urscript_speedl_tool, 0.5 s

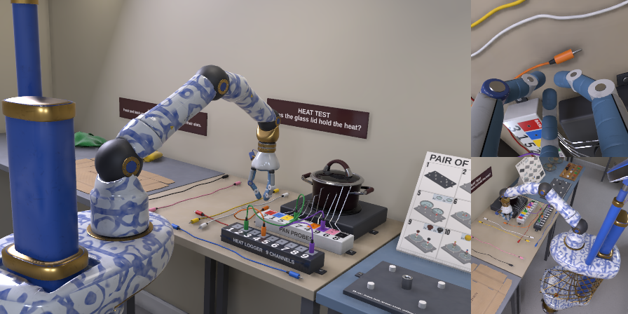R 113 529 1601, -2 100 -4, 100 2 -3, 13, tips 0 -14 147, 12 7 147, -13 8 147. Base. Camera 590, 1 24 97, 100 -4 0

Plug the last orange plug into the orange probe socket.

speedl(in_tool([0.002, 0.000, 0.015, 0.00, 0.00, 0.08]), a=5)
rq_move(229)
set_thumb([0.000, -0.003, 0.000])
set_index([0.012, 0.007, -0.001])
set_middle([-0.003, 0.002, 0.000])
set_base([0.000, 0.000, 0.000])
